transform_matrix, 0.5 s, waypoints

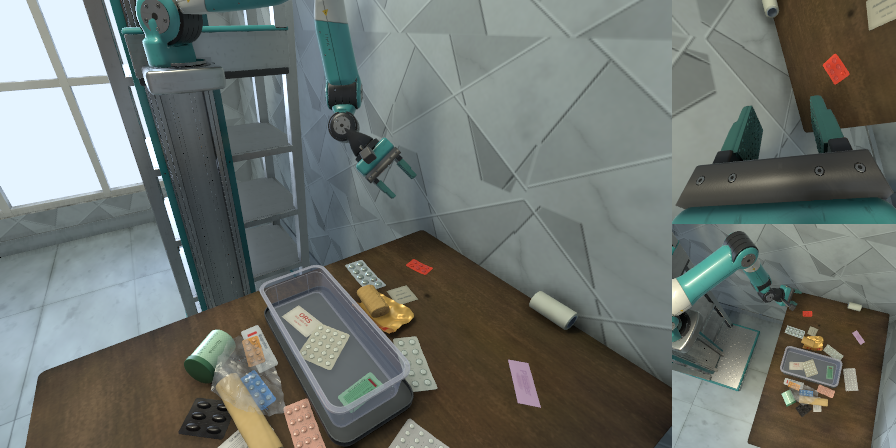R 619 277 199, 66 43 -61, -10 -76 -64, 55. Camera 1190 -208 529, -75 41 -51, 49 87 -1
matrix: 0.743 -0.097 0.662 0.619 -0.483 -0.763 0.430 0.277 0.463 -0.639 -0.614 0.199; gripper: 0.055

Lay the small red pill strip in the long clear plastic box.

matrix: 0.611 0.265 0.746 0.675 0.127 -0.963 0.238 0.286 0.782 -0.050 -0.622 0.105
